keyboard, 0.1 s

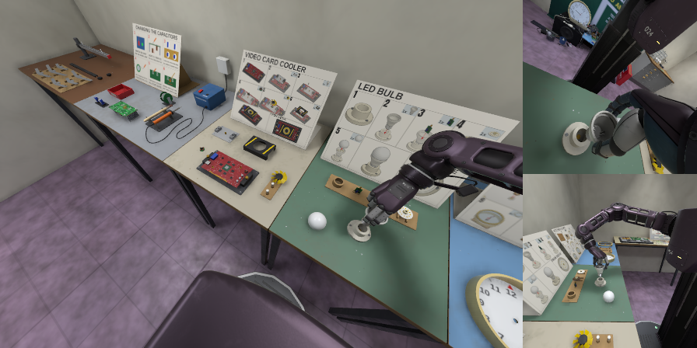R 303 431 188, -1 100 0, -84 0 -55, 48, tips 12 7 105, 20 67 105, 6 67 105, -8 35 47, -18 35 43. Base. Camera 549, 0 80 60, 100 0 0

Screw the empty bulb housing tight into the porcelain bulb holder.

> d1 f3 s1 x15
